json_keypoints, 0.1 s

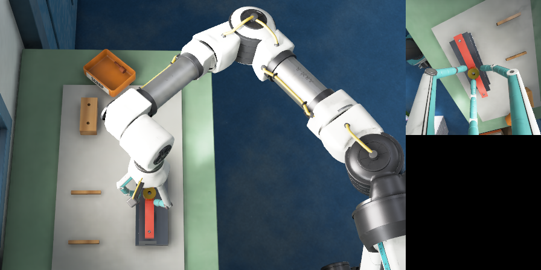R 471 -311 96, 0 0 -100, 48 -88 0, 37, tips 0 -25 199, 22 13 200, -21 12 199. Base. Camera 540 180 1544, -13 -39 -91, -98 18 7
{"arm": {"points": [471.2, -310.6, 216.3, 457.2, -285.7, 96.3, 484.5, -336.2, 96.3], "thumb": [0.0, -25.2, 199.0], "index": [21.9, 12.9, 199.7], "middle": [-21.4, 12.4, 199.2]}, "base": [0.0, 0.0, 0.000]}

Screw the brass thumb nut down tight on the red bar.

{"arm": {"points": [471.6, -310.4, 216.9, 446.0, -297.5, 96.9, 496.8, -324.0, 96.9], "index": [21.7, 12.9, 199.7], "middle": [-21.6, 12.6, 199.2]}, "base": [0.0, 0.1, 0.000]}
